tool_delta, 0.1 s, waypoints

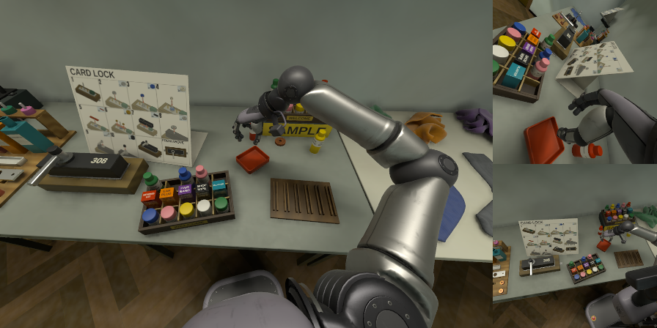R 4 342 363, 0 100 2, -91 -1 41, 34, tips 13 16 105, 20 62 105, 6 62 105, -8 34 55. Base. Head -13 52. Camera 494, 0 78 62, 100 0 0

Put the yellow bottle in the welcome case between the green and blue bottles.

R433430497500500500501t500500500i500501500m500500500r500500499 B500499500 E501500
